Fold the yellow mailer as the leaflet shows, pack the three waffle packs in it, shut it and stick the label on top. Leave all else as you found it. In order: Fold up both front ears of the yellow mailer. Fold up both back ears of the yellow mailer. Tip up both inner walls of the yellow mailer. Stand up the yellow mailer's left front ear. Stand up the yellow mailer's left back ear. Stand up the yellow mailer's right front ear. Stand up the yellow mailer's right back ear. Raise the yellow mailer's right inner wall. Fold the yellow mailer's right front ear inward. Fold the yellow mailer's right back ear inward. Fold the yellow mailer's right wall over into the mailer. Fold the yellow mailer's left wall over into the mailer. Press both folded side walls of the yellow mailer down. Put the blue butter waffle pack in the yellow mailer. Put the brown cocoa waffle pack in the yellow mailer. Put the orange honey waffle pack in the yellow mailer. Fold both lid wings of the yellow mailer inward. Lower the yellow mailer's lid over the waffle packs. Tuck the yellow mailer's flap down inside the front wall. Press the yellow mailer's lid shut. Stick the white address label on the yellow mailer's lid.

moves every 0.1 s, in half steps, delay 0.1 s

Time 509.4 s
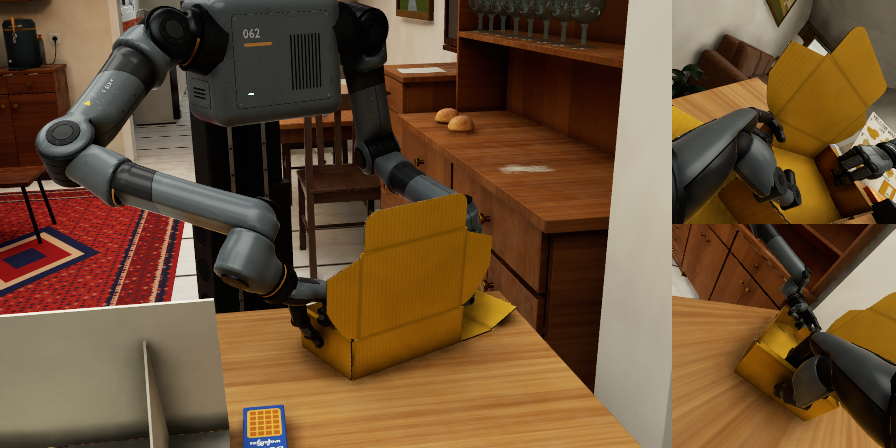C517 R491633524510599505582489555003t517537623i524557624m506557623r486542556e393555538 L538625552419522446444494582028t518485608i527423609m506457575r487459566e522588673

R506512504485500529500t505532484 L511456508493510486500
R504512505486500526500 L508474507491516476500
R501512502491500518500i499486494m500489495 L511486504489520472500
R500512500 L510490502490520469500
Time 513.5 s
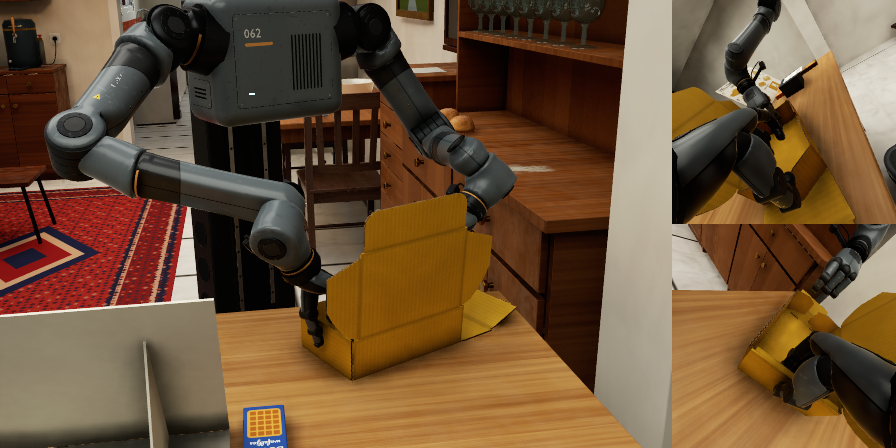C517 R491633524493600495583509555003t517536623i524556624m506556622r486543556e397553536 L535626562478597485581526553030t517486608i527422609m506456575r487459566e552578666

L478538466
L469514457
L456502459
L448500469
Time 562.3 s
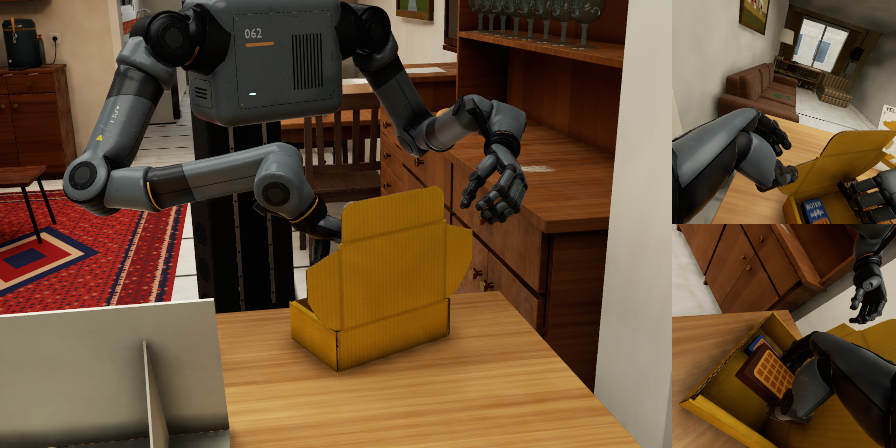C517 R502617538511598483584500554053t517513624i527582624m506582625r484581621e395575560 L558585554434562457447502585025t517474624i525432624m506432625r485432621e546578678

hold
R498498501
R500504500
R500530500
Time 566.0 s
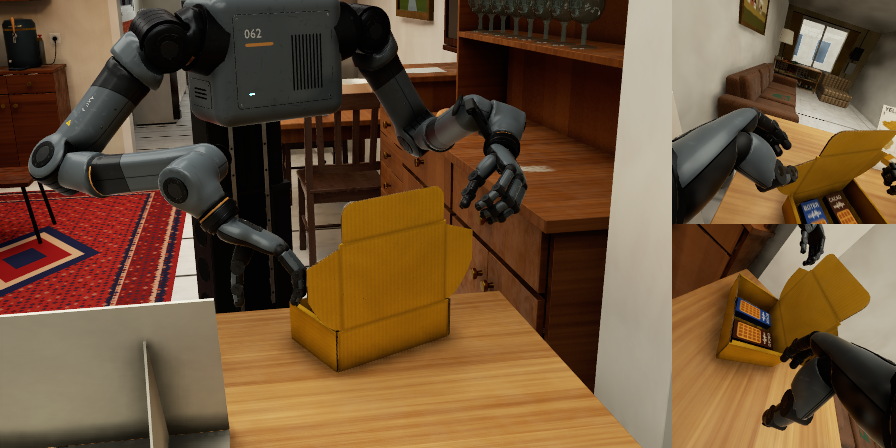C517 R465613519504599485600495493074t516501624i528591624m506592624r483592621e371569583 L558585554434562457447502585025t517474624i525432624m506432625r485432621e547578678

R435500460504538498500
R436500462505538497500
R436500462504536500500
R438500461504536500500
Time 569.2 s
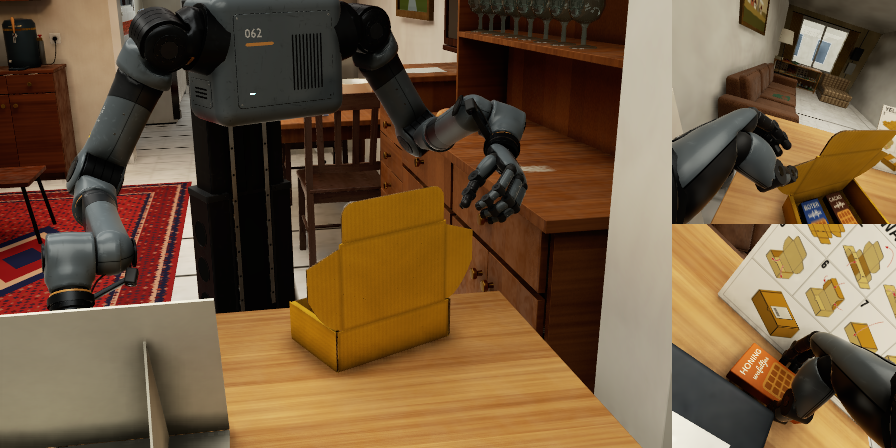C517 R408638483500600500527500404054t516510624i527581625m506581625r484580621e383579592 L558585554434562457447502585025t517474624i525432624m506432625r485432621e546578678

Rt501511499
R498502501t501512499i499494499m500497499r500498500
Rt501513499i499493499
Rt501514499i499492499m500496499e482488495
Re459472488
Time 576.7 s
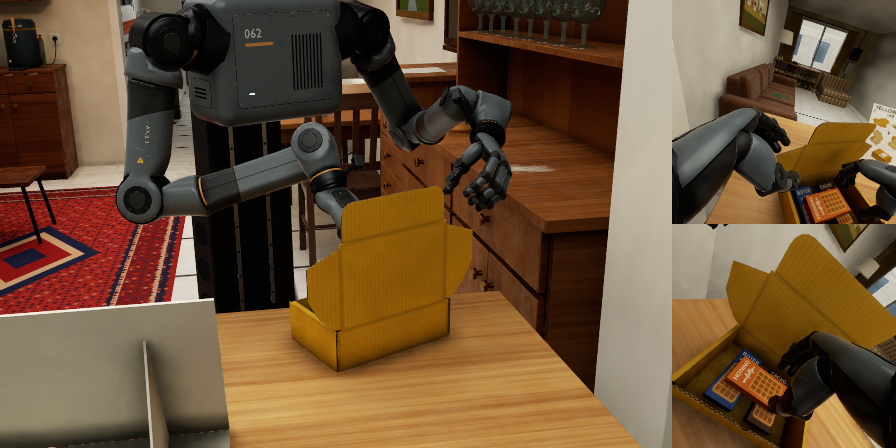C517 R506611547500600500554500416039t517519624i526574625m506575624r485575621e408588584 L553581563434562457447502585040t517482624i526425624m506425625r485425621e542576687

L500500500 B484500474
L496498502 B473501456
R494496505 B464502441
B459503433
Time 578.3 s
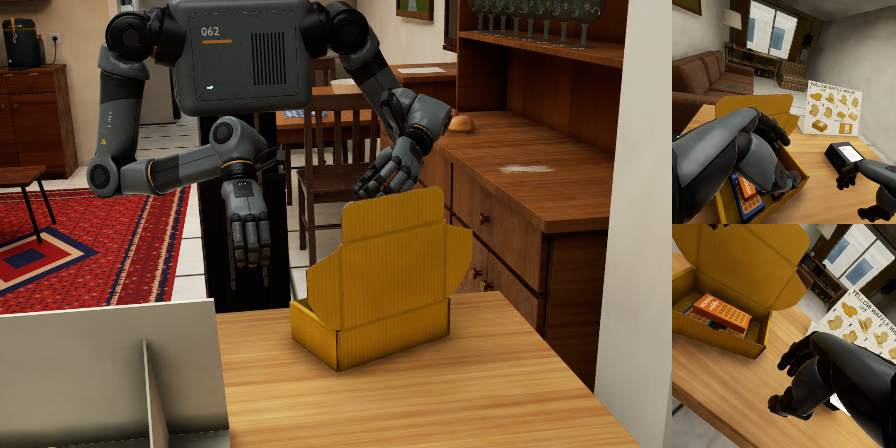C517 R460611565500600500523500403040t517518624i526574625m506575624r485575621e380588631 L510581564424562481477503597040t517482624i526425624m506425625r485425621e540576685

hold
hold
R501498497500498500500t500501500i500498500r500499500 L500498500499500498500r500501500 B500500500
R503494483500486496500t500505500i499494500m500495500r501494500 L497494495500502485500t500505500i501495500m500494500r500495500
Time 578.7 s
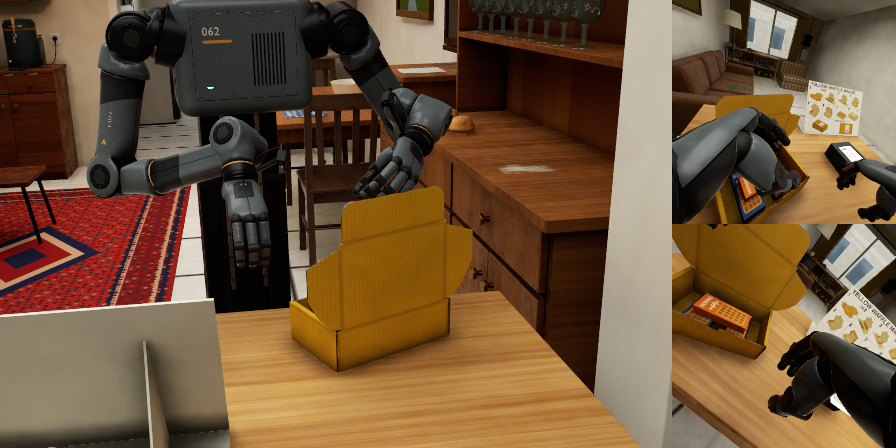C517 R461611564500600500524500403040t517519624i526574625m506575624r485575621e380588631 L511581564424562481477503597040t517482624i526425624m506425625r485425621e540576685

R508488465500472491500 L495492489500506471500t500510500i501490500m500490500r499490500
R509484454499466489500t500505500m500495500r500495500 L495492485502508466500
R509484454500464487500t500502499i500497499m500499500 L496492482501506464500
R508484456500464487500t501507499i500495499m500499500 L495492485499506465500
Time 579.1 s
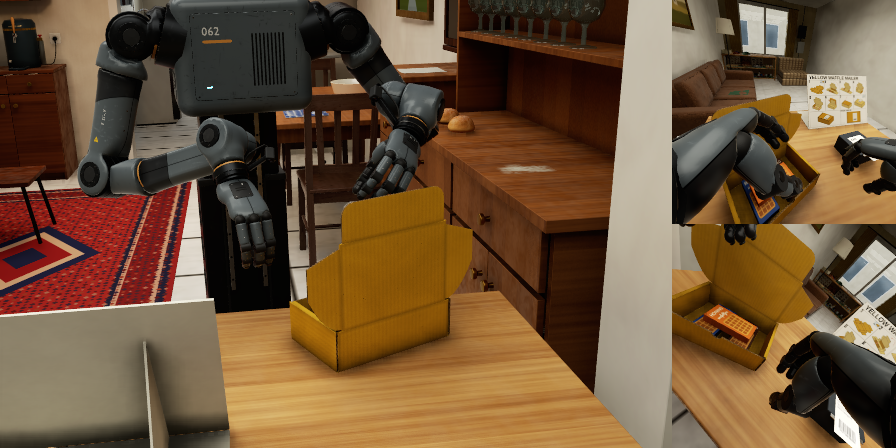C517 R463608554509600502549498413028t517524623i525567625m506570624r485569621e376586624 L510580561443580484484507598059t517491624i527416625m506416625r484415621e546574679

R508482456499466487500t500501500i500499500 L494490487499508465500
R508482456499466487500t500505499i500498499m500498499 L494490487499508465500
R510484456500466487500t500498500i500502500m500499500 L496492486499506465500
R509486454501466488500i500502500 L495492485501506464500
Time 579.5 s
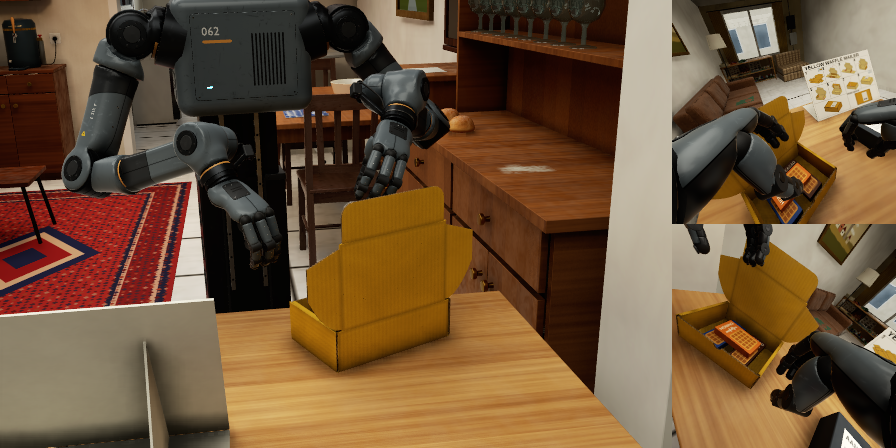C517 R466604545517598505569492428024t517527623i525566624m506569624r486568621e372582613 L510579558465593487491511599059t517491624i527415624m506415625r484415621e550572670

R509484454499464489500 L495492485501506464500
R509484454499464487500 L493492486499506465500
R510484456500466487500 L492492484499504465500
R510484456501466488500 L489490476499498465500
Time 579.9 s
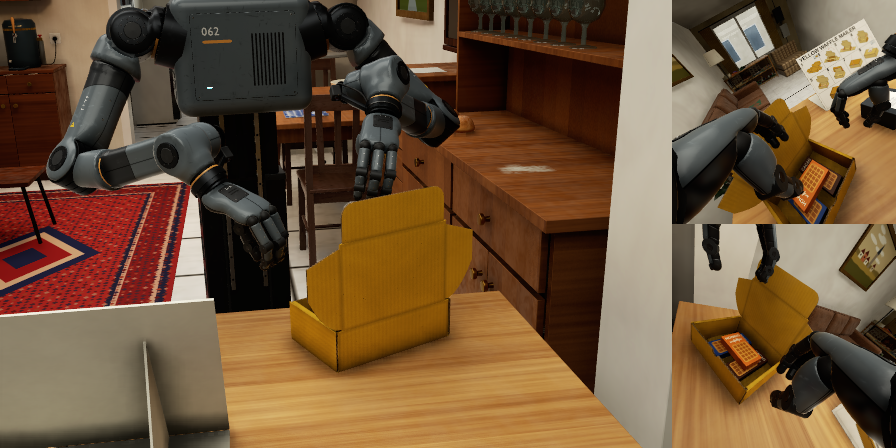C517 R468601537523597509583486446026t517525623i525568624m506569624r486568621e371575601 L510577555487598487497512599060t517491624i527415624m506415625r484415621e554569660

R510484451503466488500 L484486470498490468500
R514480440508472483500 L479482464495480476500
R519476436513480481500 L474482459493472486500
R520476444520496482500 L475482461492468493500
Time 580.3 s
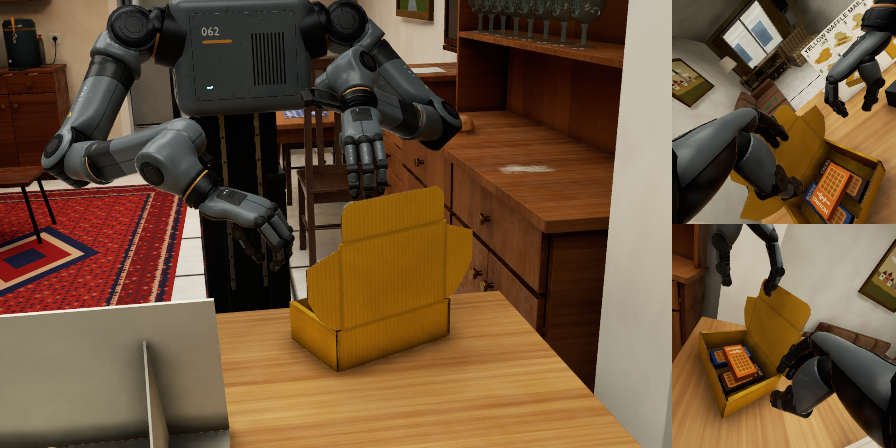C517 R472596523532592522590477463026t517525623i525568624m506569624r486568621e377568588 L506574546508598484482517597060t517491624i527415624m506415625r484415621e550568644

R519480456526512486500 L477482464490468498500
R516484468528520489500 L478482466489468501500
R514484474526524490500 L477480464490466502500e460498442
R512488474524526491500 L481482454490466502500e460490437
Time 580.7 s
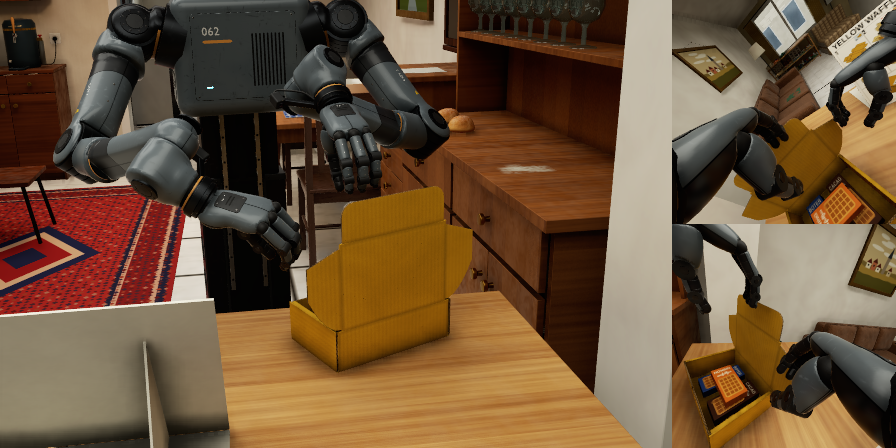C517 R476592517543584533583478448026t517525623i525568624m506569624r486568621e383566584 L502570539511597480461523589060t517491624i527415624m506415625r484415621e541569631

R514490474525526493500 L488486442492470502500
R514490474525526493500 L504492437496482500500
R514488474525524493500 L519496441497492499500
R516488477525524493500 L516500464
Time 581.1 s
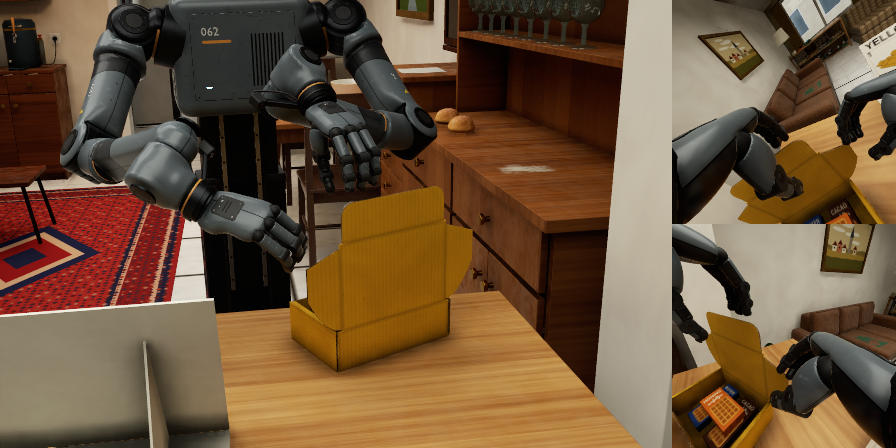C517 R479590511554574540570486430026t517525623i525568624m506569624r486568621e387566583 L502568526514597479448526581060t517491624i527415624m506415625r484415621e535566621

R516486477524526491500
R513486476524526491500 L501500502498502501500
R512488479523522492500 L501498502
R507494486514514496500
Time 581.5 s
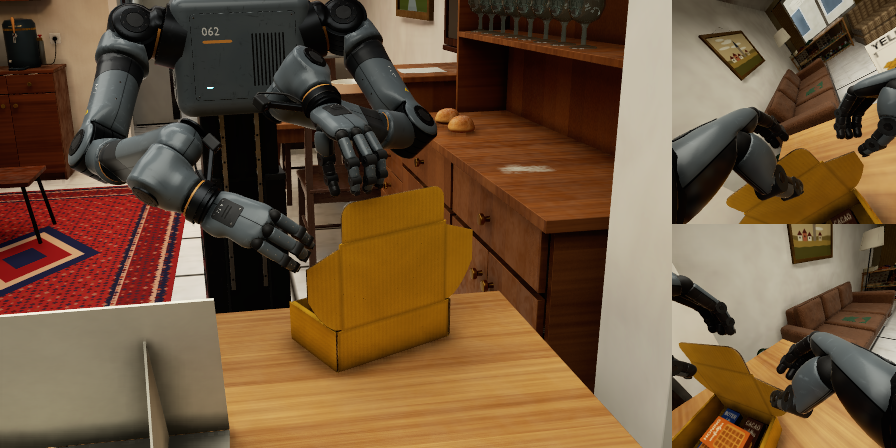C517 R483586506566563542556496417026t517525623i525568624m506569624r486568621e390565582 L503568525514597478448526581060t517491624i527415624m506415625r484415621e535566620

hold
hold
R499500503500500500500
R502502504
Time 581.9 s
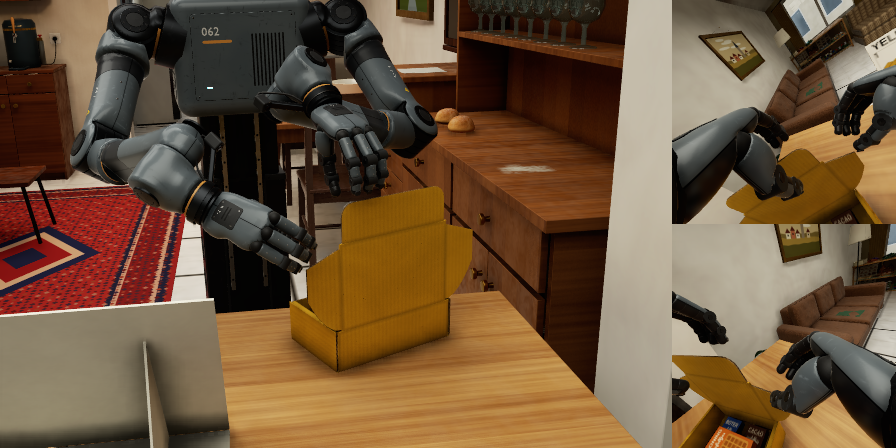C517 R483586506567562541554498416026t517525623i525568624m506569624r486568621e390566582 L503568525514597478448526582060t517491624i527415624m506415625r484415621e535566620

R518514509
R533528518t500502500i500498500m500498500r500496500
R539534522503500501500t500504500i500496500m500495500r501494500
R535532519r501494500
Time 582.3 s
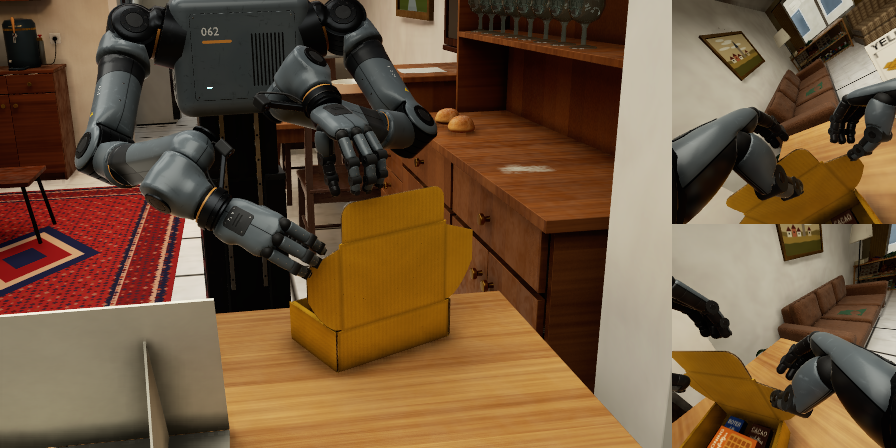C517 R488591509567561542554499416023t517527623i525566624m506567624r486565621e393567584 L503568525514597478448526582060t517491624i527415624m506415625r484415621e535566620

R530526517t499503500i500496500m500495500r500495500
R522522514t499503500i500496500m500495500 L498500501
R512512507
Rt500503500i500498500m500498500
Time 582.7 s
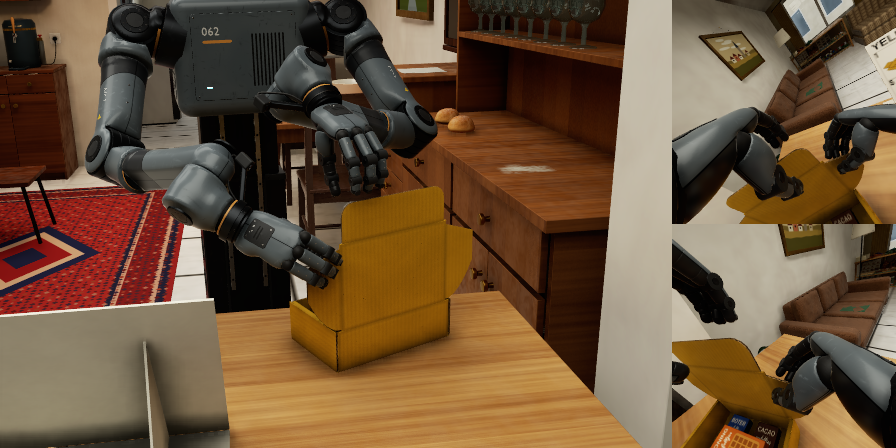C517 R493596512567561542554499416012t516531623i525561624m506560624r486560621e396569585 L503568525514597478448526582060t517491624i527415624m506415625r484415621e535566620

Rt501501500
Rt501508498i500496499m500498499r500495500
Rt500503500i500496500m500495500r501494500
Rt500502501r501494499
Rt500500502i500497501m500496501r500495499
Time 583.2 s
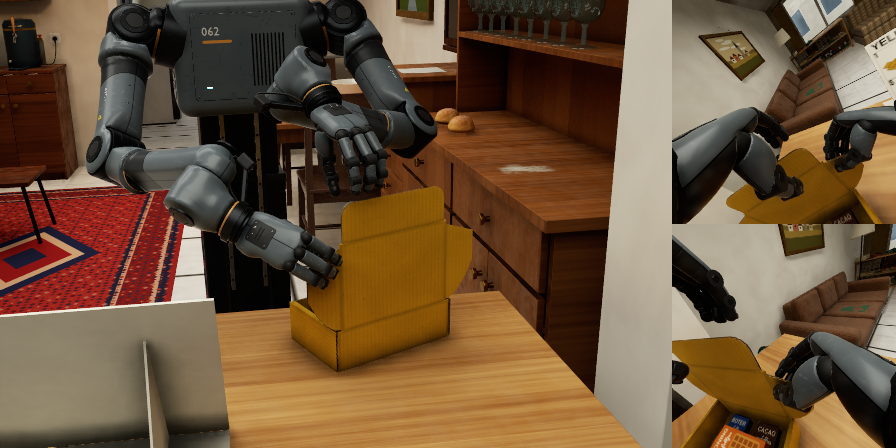C517 R493596512567561542554499416005t517535623i524557624m506556624r487555621e396569585 L503568525514597478448526582060t517491624i527415624m506415625r484415621e535566620

Rt500503501i500496500m500495500
Rt500505500i500495500r500499500
hold
Rt501514495i499494497m500496498r500498499
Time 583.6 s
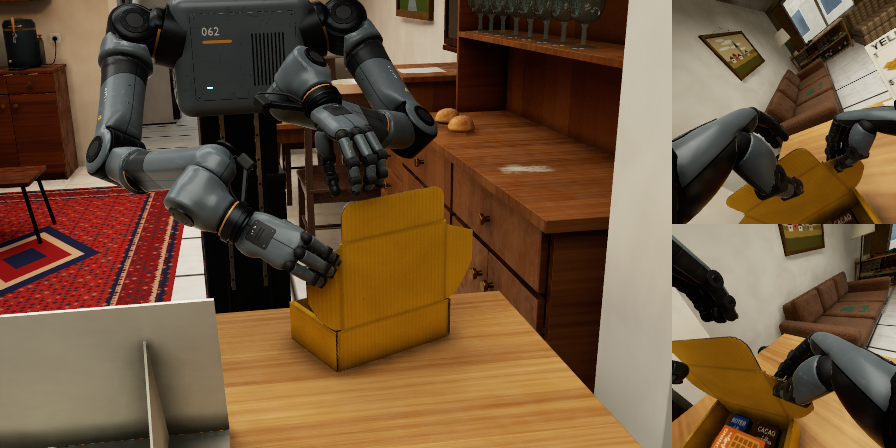C517 R493596512567561542554499416000t517537624i524554625m506553625r487553621e396569585 L503568525514597478448526582060t517491624i527415624m506415625r484415621e535566620

Rt503526488i499487493m500493495r500496498
Rt505534482i499482491m500490494r500495498
Rt505532483 L500504500
Rm500489495 L500528500
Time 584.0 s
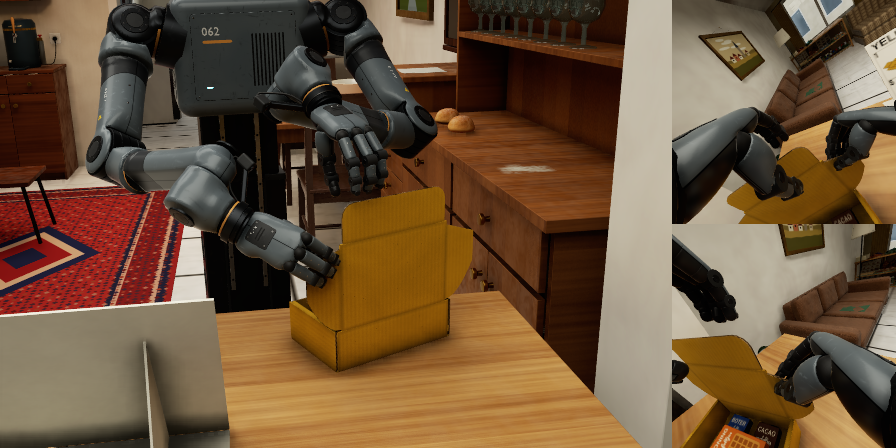C517 R493596512567561542554499416000t517540623i524553624m506553624r487552621e396569585 L503569525514597478448526581060t517491624i527415624m506415625r484415621e535566621

Rt505531484i498481491 L496550502
L486540518
L476518538
L471510547e500512520
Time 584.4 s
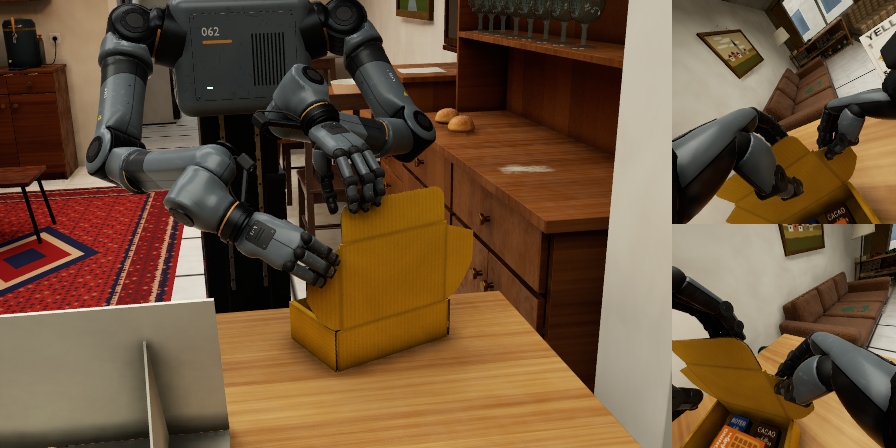C517 R493596512567561542554499416000t516539623i524552624m506552625r487552621e396569585 L501576528514596478448526581061t517491624i527414624m506414625r484414621e535569625

L471518547r500501500e500512520
Rt506534483i499485492 L474530539m500502499
L478542533i500504500
Rt507535483i499487494r501493497 L483552525i499505501
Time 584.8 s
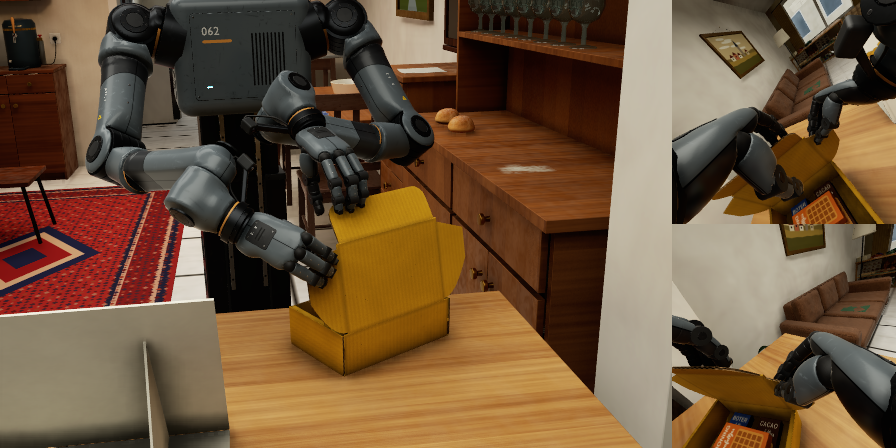C517 R493596512567562542554499416000t515537623i524550623m506552625r487554621e396569585 L495582537514596477448527581062t517492624i527412624m506413624r484415621e534572629

L491558518i499506501m500503500
L498562505
L504558498m500503501
L505538497i500503500m500503501
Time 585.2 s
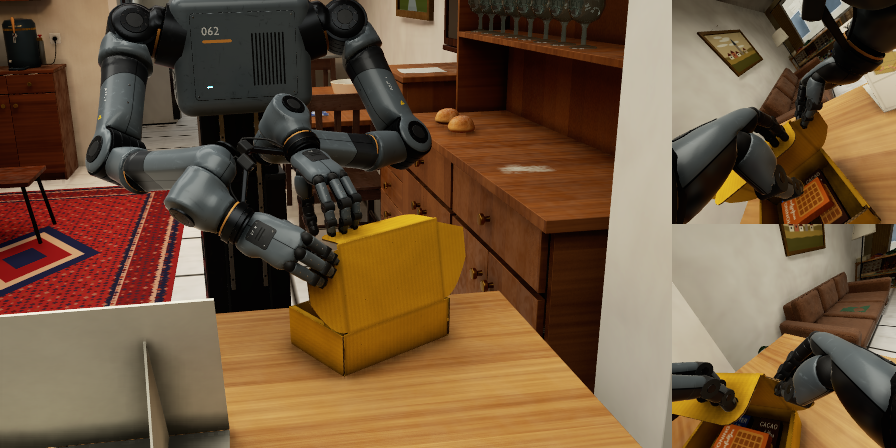C517 R493596512567562542554499416000t515538623i524550624m506553625r487554621e396569585 L494592538515596477448527581060t517492624i527416625m506414624r484415621e534575634

hold
L502506499i500499500
Li500498500
Lm500501500
Li500498500
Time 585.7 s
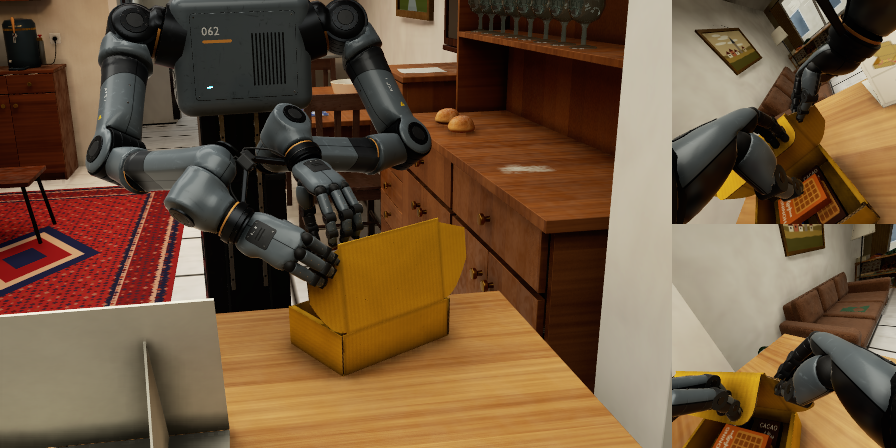C517 R493596512567561542554499416000t516538623i524551624m506553625r487554621e396569585 L494593538515596478448527581059t517492624i527417625m506416625r484415621e534575634

Rt508534483i499485492 Li500498499
R498496501 Li500498499m500499500
hold
hold
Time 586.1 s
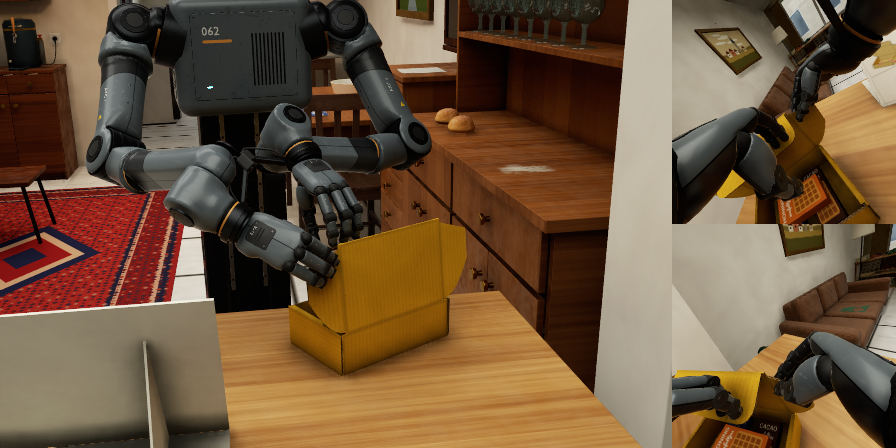C517 R493596512567561542554499416000t516538623i524551624m506552625r487553621e396569585 L494594538514596478448527581060t517492624i527415624m506416624r484415621e534575634

Lm500499501
hold
R500498500t504518493i499492496m500494497r500497499 L503486501t500495500i499506501m500505501r501506500e506494495
Rt500499500i500499500m500499500r500499500 L510458507t500489500i499512501m500511500r501511500e512490492
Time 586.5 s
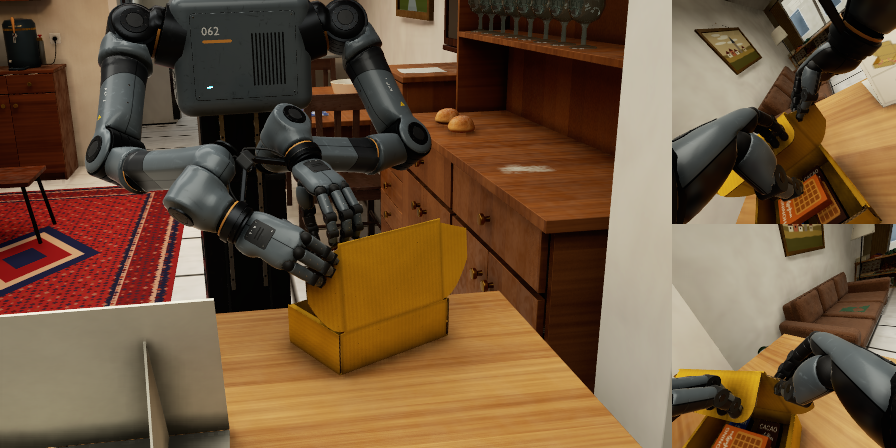C517 R493596512567561542554499416000t516538623i524552624m506552625r487553621e396568585 L494593539514596478448526581060t517492624i527415624m506415625r484415621e534575634

Ri500501500m500501500r500501500 L533442513503500505500t500489500i499513501m500512500r501512500
Rt500499500i500501500m500502500r500502500 L561446518503500512500t500489500i499511500r501510500
Rt500500499i500502500m500503500r500503500 L586458519504502518500t500496500m500506500r500505500
Rt500499500i500503500m500503500r500503500 L601468519506502522500t500497500r500503500
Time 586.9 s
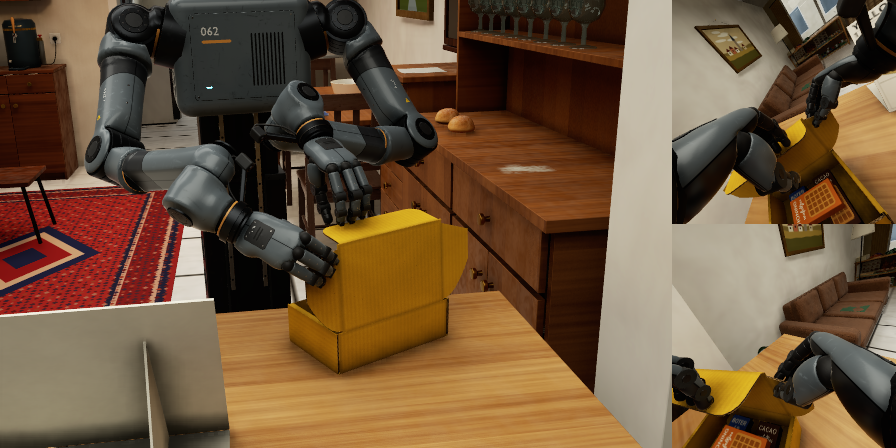C517 R493596512567561542554499416002t516535624i524554624m506555625r487555621e396568585 L506582542506598480447521582033t517479624i526430625m506428625r485429621e541573639

R497498499497500504500t501492499i501509500m500509499r499508500 L606476519506502522500t500500499m500501500e549486559
R490494493493500512500t501488500i501514500m500513499r499511500 L605478517506502522500t500495499i500503499m500502499r500501500e544484557
R484492490490500516500t500491500 L605480517506500522500t500498500i500500499m500501500e536486554
R482490489488500517500r499508500 L605482517505500524500t500498500i500501500m500501500
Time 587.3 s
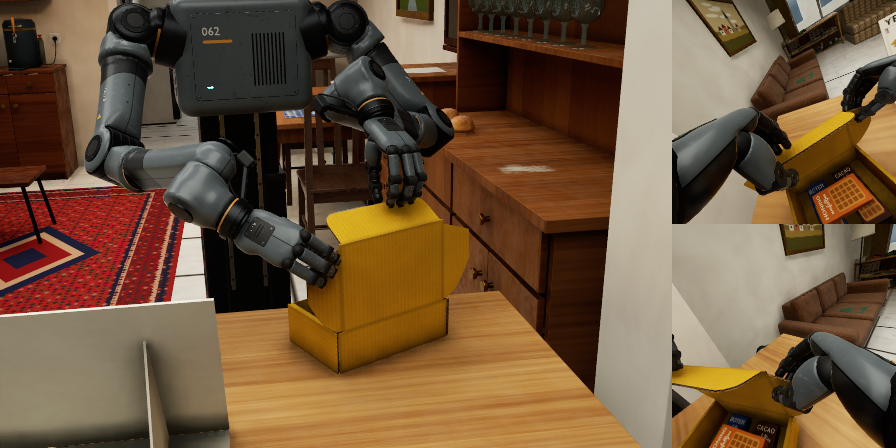C517 R491595510562568539554499416024t517526623i525566624m506567624r486565621e395567584 L528577546489598484446508584027t517476623i525433624m506431624r485430621e551570652

R482490491489500518500 L604494520500502524500i500498500
R484490490491500518500 L606510523495502527500
R485492492490500516500 L602530525489500529500i500499500
R485490492488502517500 L597544528483498530500
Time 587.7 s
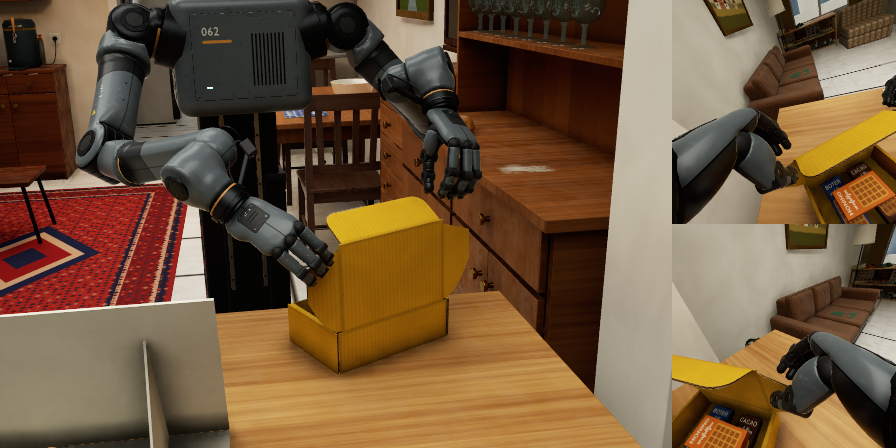C517 R488593508554577534554499416027t516525623i525568624m506568624r485570621e392565582 L547577550472594482447500585028t517475623i526431624m506431625r485430621e553570665

R484490490489500518500 L571556520484498523500
R484490490491500518500 L529562504489500514500
R488494493493500512500 L501550493
R491498495496500506500 L495526494
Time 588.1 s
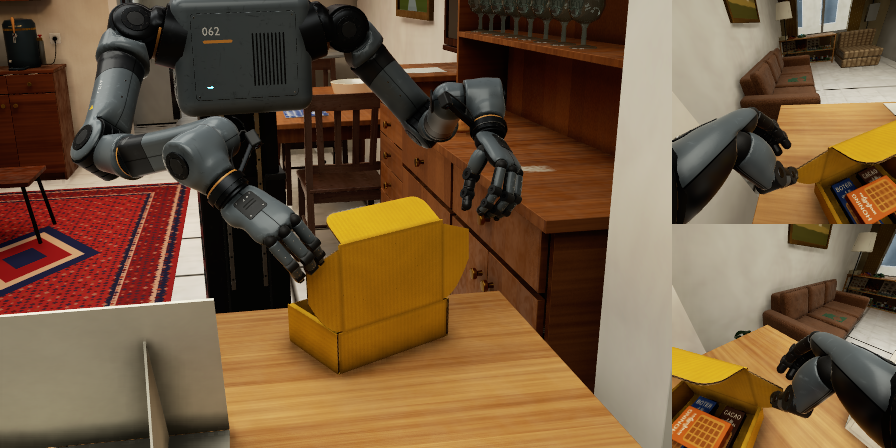C517 R484592506544586527554499416027t516524624i525568624m506569624r485570621e391563580 L558589553458587473447500585028t517475623i526431625m506431625r485430621e549573673

L496506497500498500500
hold
hold
hold
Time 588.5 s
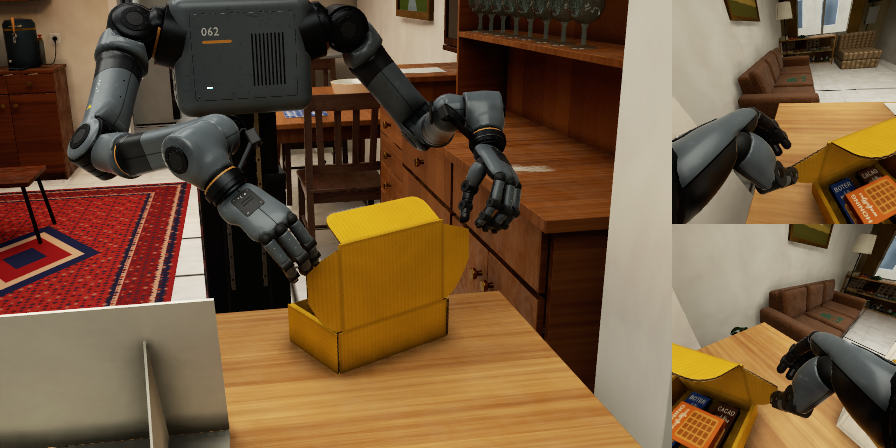C517 R484591506543587526554499416027t516524624i525568624m506569624r485570621e391563580 L558590552458586473446501584028t517475623i526431625m506431625r485430621e548573672

hold
R502502499
hold
hold
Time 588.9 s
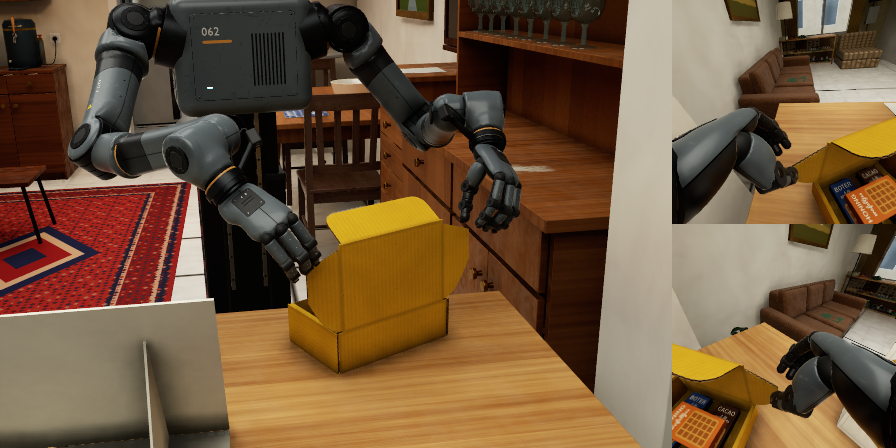C517 R484592505543586527554500416027t516524624i525568624m506569624r485570621e391563580 L557590552458587473446501584028t517475623i526431625m506431625r485430621e548573672

hold
R511522504496496497500t500506500i500496500m500496500r500495500 L484522499496498497500t500496500i500504500m500505500r500505500
R522544505494494496500i499492500 L469544495496494495500
R521546508i500497500m500496500r500495500 L470544492i500505500m500505500r500505500
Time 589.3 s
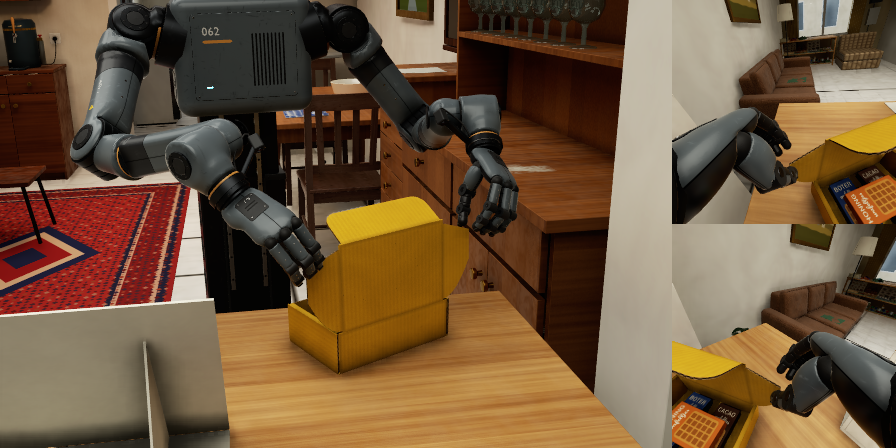C517 R487598506543587526556497417018t516529624i525563624m506565624r486565621e393564581 L554596551460587470444503583021t517472623i525434625m506435625r486435621e545576673

R517532508t500504500i500496500m500496500r500495500 L481532491t500497500i500505500m500505500r500505500
R510518507500500500500t500504500i500497500m500496500r500495500 L490518493498500501500t500497500i500505500r500504500
Rt501500500i500501500m500501500
Rt501505499i500498500m500499500 Lt500497500
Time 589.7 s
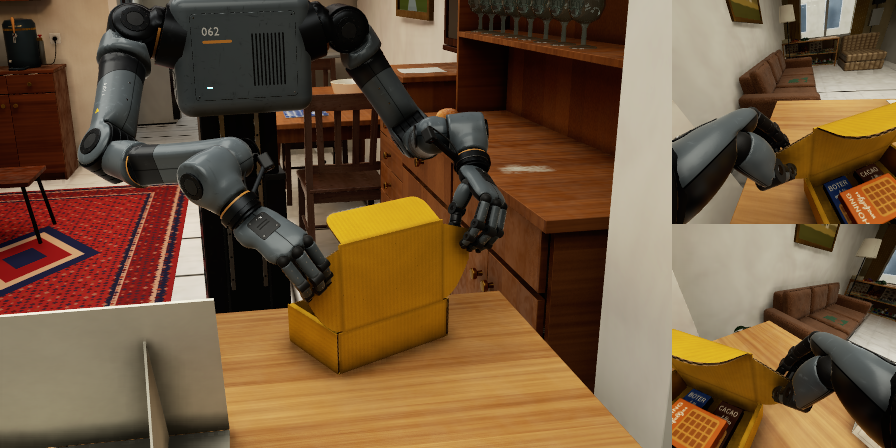C517 R489601507543587526556496417013t517533624i525561624m506562624r486561621e395566582 L552599550460586469444504583014t517469623i525439625m506439625r486439621e542578673

Rt500502500m500498500r500498500 L501500502t500498500i500501500m500502500r500505500
Rt500504500i500496500m500496500r500495500 Lt500493498i500504499m500503499r501506500
Rt500503500i500496500m500496500 Lt499497500i500504500m500505500r500504500
Rt500504500i500496500m500496500r500495500 Lt499497501i500504500m500505500r500505500
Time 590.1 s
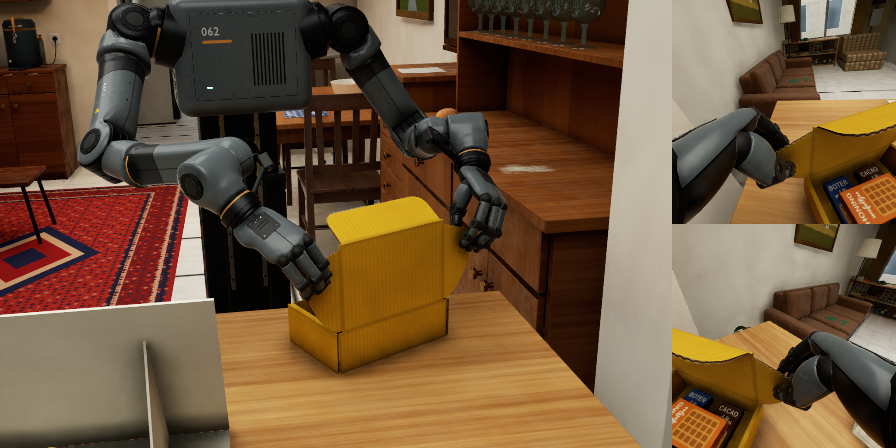C517 R489601507543586525556496417005t517536623i524558624m506559624r487556621e394566582 L552599550460586469444504583005t517464623i524443624m506443625r487444621e542578673

Rt500504500i500496500m500496500r500495500 Lt500499501i500503500m500504500r500504500
Rt500504500i500495500m500496500 Lt500497500i500505500m500505500
Rt500498500i500495500m500496500 Lt500495500m500500499r500502500
Rt500500499i500499500m500501500 Lt500497500i500501500m500499500
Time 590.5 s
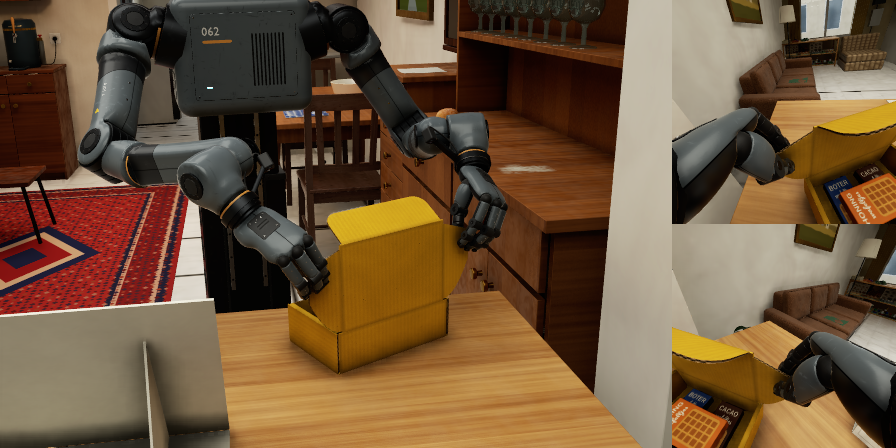C517 R489601507543586525556496417001t517537624i524554625m506555625r487552621e394566582 L552599550460586469444504583001t517463624i524446625m506446625r487448621e543577673

Rt501508497i500497498m500500499r500498500 Lt501493498i500503499m500502499r500503500
Rt502517494i500495497m500498498 Lt502487495i499507497m500506498
R498502501500502500500t502520493i499491496m500495498 L498500501500498500500t502483493i499510495m500507497
R496500506500514500500t502517494 L494500505500484500500
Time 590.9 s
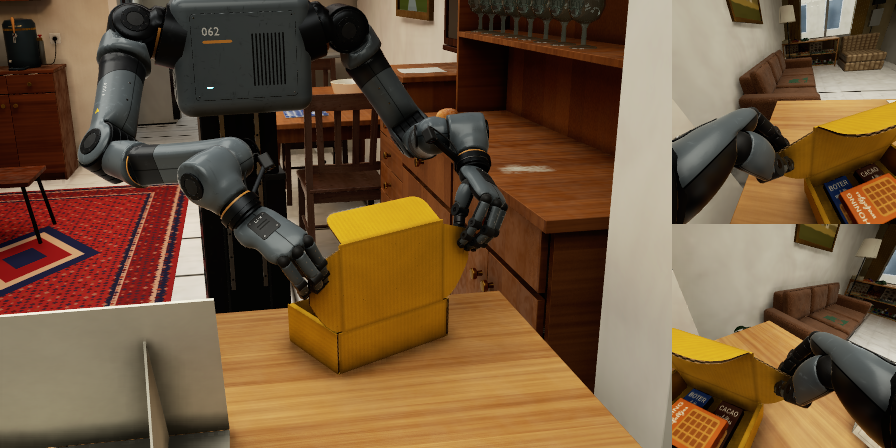C517 R489601507543586525556496417000t517540623i524555624m506556624r487550621e394566582 L552599550460586469443504582000t517461623i524446625m506446625r487451621e542578673

R493500512500528500500i499490496 L492500511500470500500i499511496m500508497r500502500
R492502517501536497500 L488500512500466500500
R492502517501536497500m500494497e495532537 L486500513498464501500
R494502516502536499500e502530537 L485502511498464501500
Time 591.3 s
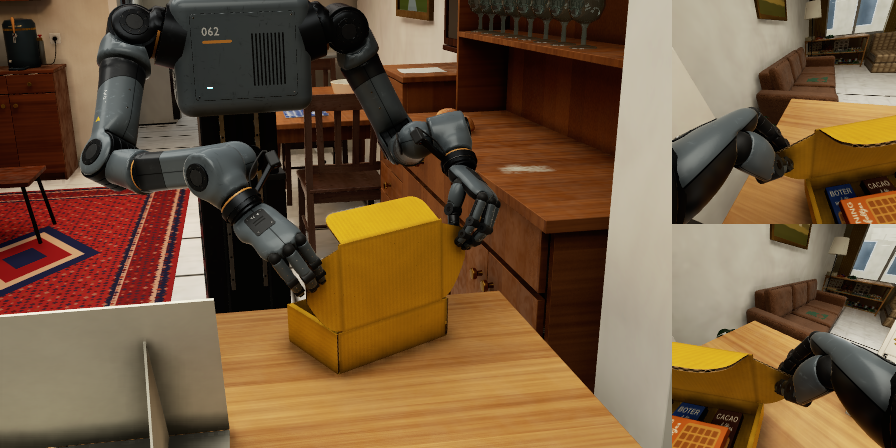C517 R487601510549586515535496406000t516541623i524554624m506557625r487550621e393572590 L551600553469586460425504566000t516461623i524448624m506446625r487452621e532583675

R497502517502536499500e511530541 L485502509498464501500
R500502520501536497500e518530543 L482502508499464503500
R502502523501536497500e521528541 L479502507499464503500t504483494i499508497
R503502525502536499500m500491496e518520534 L476502505499464503500e452514487
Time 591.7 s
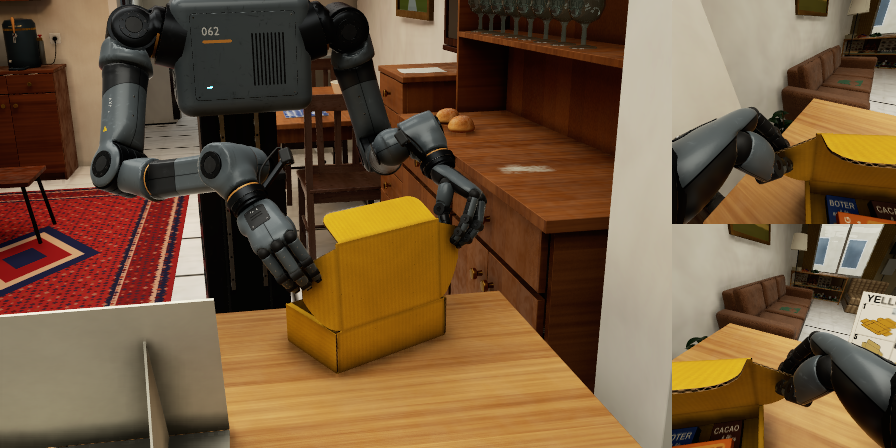C517 R486601513552586501508497400000t516541623i524554624m506558625r487550621e395579598 L549600555480586452410503543000t515461623i524448624m506445626r487453621e519587674

R506502528502536499500t503511496i499493497m500493497e510512522 L473502504498466501500t503487496i500506498m500507497e467508487
R513502532501536497500t501503499i500497499m500498499e509508515 L465502501498466501500t501496499i500502499m500503499e482504486
R519502535501532497500t500499500i500499500m500501500r500501500e511506510 L459502497499470503500t500501500i500501499m500499500r500499500e492502482
R529502539502522499500t499498500i500500499m500502501r500502500e509500500 L455502488499478503500t499502500i500501499m500498500r500498500e503500479
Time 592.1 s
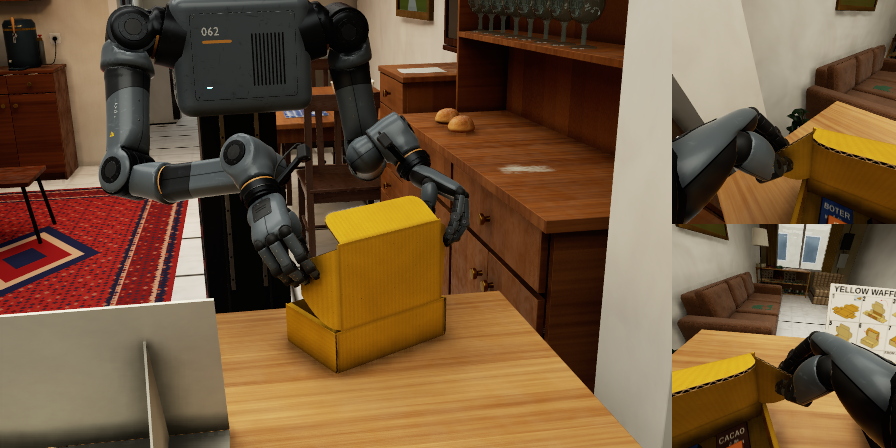C517 R487601518551585488482497402000t516541623i524557625m506557624r487550621e397581602 L543600556493585448402503519000t516461623i524444625m506446625r487452621e515589671

R531504534500510500500t499500500i500497499r500501500e505494491 L459502484t499500500i500504499m500499500r500499500e515498480
R510502507500496500500t499500500i500497499r500501500e489492485 L490502493500504500500t499500500i500504499m500499500e526496499
R483494482501484502500t499498500i500499499m500505500r500504500e471488480 L524496509502516499500t499502499i500502498m500496500r500497500e534492522
R461464474501478502500t500490499i501506498m500510499r499510500e455484475 L537466527503522501500t499508499i501491500m500490500r499487500e538488535
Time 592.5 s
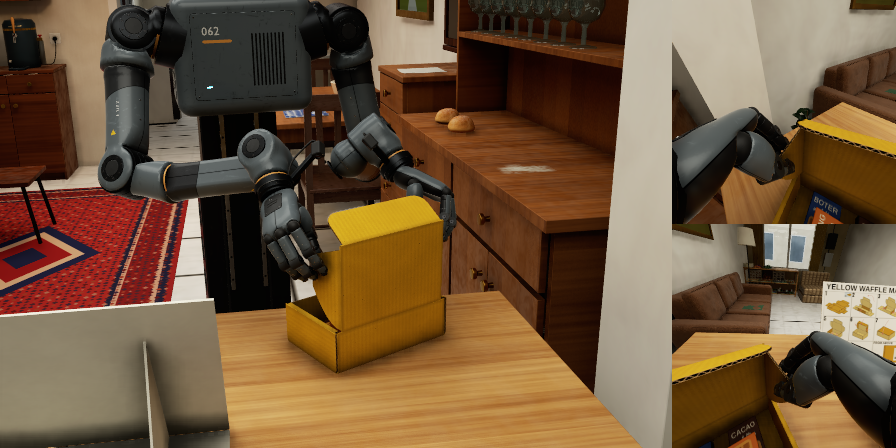C517 R487600519551585489483497401007t515537623i525560625m506561625r487553621e394579599 L542599556492585449402503520006t515465623i524443625m506442625r487450621e519588671

R450434479500478500500t501495500i500500499m500502500r499508500e447478472 L537434538501522502500t500502499i500499498m500498499r499492500e541484536
R458434482500472500500t501493500i500505500m500504500r499508500 L532436531502528499500t501505500i501495499m500496499r499492499
R478454482499466503500t500491500i501508500m500507500r499509500 L526454514503534496500t501508500i501493499m500493499r499491500
R498476477500462504500t500486500i501514500m500514499r499514500 L522478494504536498500t501514501i501486501m500486500r499486500
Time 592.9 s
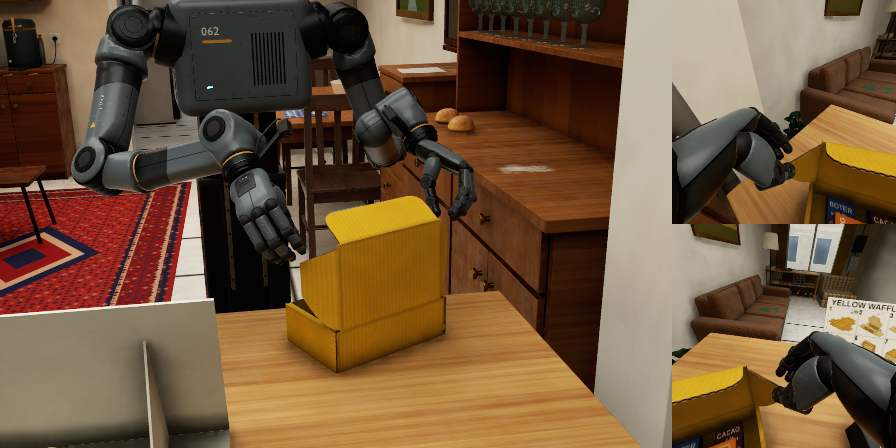C517 R480589516552586498502496400021t516529623i525565624m506567625r486563621e385574593 L547587562483586452408503539018t516471623i525436624m506436624r486439620e529584678

R509494476500462504500t500484501i501516501m500515500r498517500 L518494483504538498500t501517500i502483501m500485500r498483501
R513498476500462504500i501511500m500509500r499514500 L517498479504538498500m500487500
R512498479497464504500 L515496480502536499500t500506500r499490500
R510496480497464504500 L513496481501536497500
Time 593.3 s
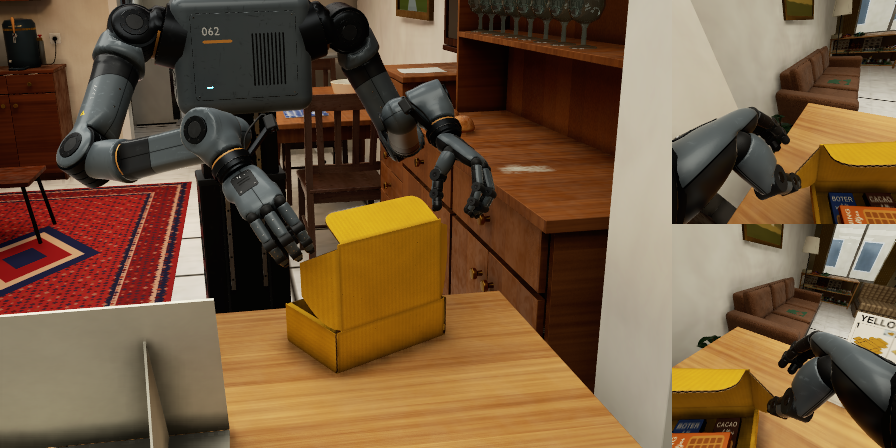C517 R483588511547587513533496406051t516513624i527581624m506581625r484581621e383566585 L551586557470587461425503566051t517487623i527420625m506419624r485421621e538579677

R510498480499464503500 L514498482503536496500i500499500m500499500
R514498478499462503500 L515498480504536498500
R514500478500462504500 L514498478502536499500
R512498479500464504500 L515498480502536499500
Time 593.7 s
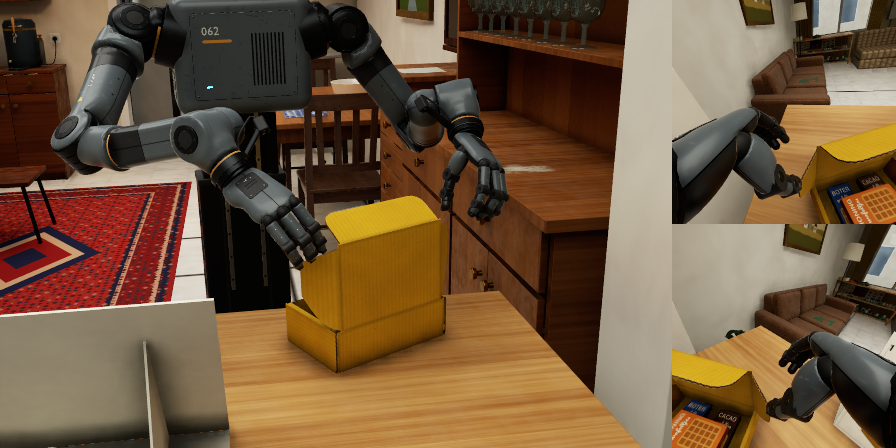C517 R485587508540588524556497417052t516513624i527581624m506581625r484581621e386558577 L553586554464589471443503582052t517487624i527419625m506419624r484419621e548573674

R514498482500464504500 L513498481504536498500
R514496482498464505500 L513496481503536496500
R515496480497462504500 L515496480503536496500
R514498478499462503500 L515498480504536498500
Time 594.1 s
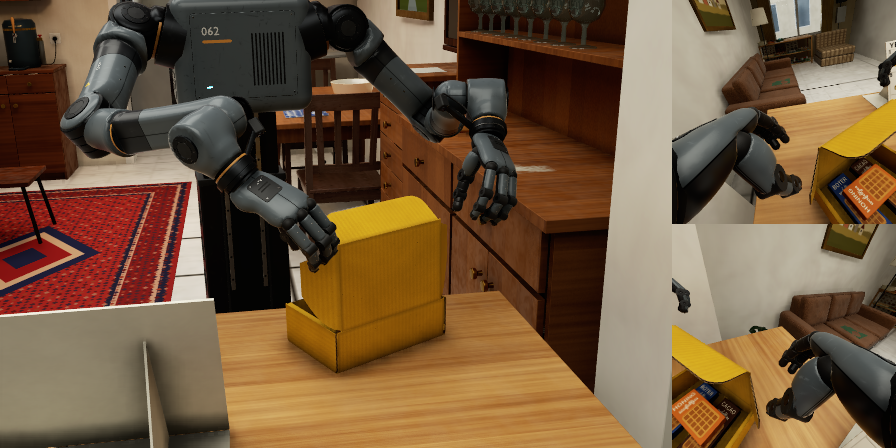C517 R488587504530590533576498435052t516513624i527581624m506581625r484581621e396549570 L555585550459590484467502595052t517487624i527419625m506419624r484419621e556567667

R515498480499464503500 L512498479502536499500
R513498485497470504500 L509498482502530499500
R508498489497478504500 L507498488502522499500
R507498490499482503500 L505498491502520499500
